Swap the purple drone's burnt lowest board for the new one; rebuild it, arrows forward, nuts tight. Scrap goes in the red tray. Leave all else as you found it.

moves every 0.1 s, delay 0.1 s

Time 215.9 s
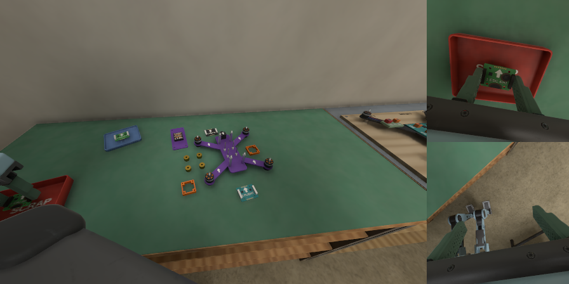C544 R600545257500600501595500468110e625496183 L382587287500600500596500529050e356537215 E519544

L500505500
L500505500
L500505500
L500505500
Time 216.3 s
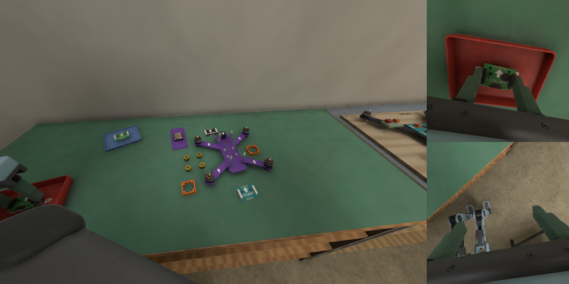C544 R600545257500600501595500468110e625496183 L382589287500600500596500529050e356537215 E519544

L500506500
L500506500
L500505500
L500505500
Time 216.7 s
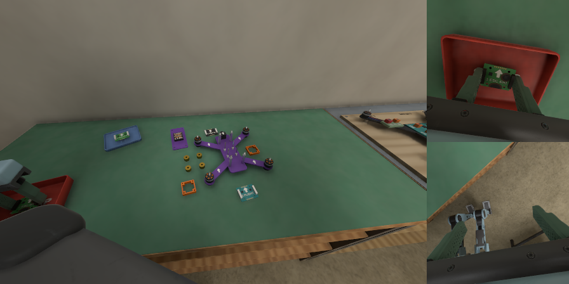C544 R600545257500600501595500468110e625496183 L382591287500600500596500529050e356537215 E519544

L500505500
L500505500
L500506500e500503501
L500506500e500503501
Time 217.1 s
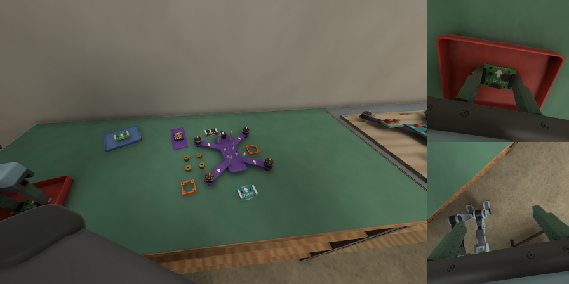C544 R600545257500600501595500468110e625496184 L382593287500600500596500529050e356537215 E519544

L500500500e500498500
hold
hold
hold
